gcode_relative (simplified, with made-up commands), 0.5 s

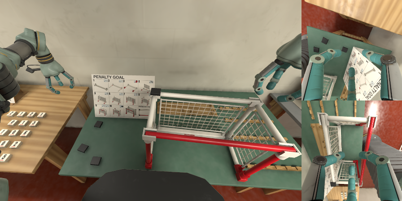R 404 -327 484, 0 -1 -100, -85 52 0, 41, tips 0 -29 147, 25 15 147, -25 14 146. L 612 504 299, 0 0 -100, 69 73 0, 59, tips 0 38 147, 32 -19 147, -33 -19 147. Base. Head 3 44. Camera 108 7 715, 72 4 -70, 5 -100 0

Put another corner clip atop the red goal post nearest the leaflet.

T1 G91 G1 X0.0 Y-1.3 Z-0.3
T2 G91 G1 X-14.1 Y-54.2 Z-56.9 A0.2 B0.2 C1.6 S58.6
T2 M100 (middle) 1.1 0.6 -0.1
